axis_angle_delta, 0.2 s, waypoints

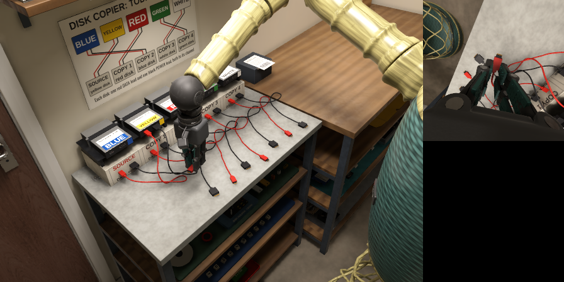R 672 -57 130, 1 1 -100, 98 -19 0, 14. Camera 310 626 861, 31 -69 -65, -93 -35 -7

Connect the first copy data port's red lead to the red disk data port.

position: 1.5 -3.5 2.3; rotation: 0.00 0.00 -1.00 25.0; gripper: 0.0
